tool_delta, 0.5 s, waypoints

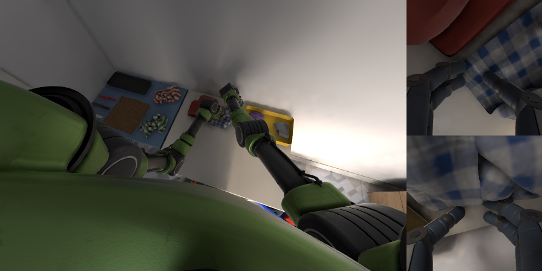R 223 821 566, 11 94 34, -86 -8 50, 23, tips 0 -21 146, 12 19 146, -12 19 147. L 91 823 449, -2 100 -1, 92 3 39, 21, tips 0 19 145, 12 -19 146, -12 -19 146. Base. Camera 1611, 0 92 39, 100 0 0

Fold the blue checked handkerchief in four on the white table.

R501499502500500500482t500511500i500493500m500490500 L500499503501500500484t500493500i500508500m500509500 B500500500
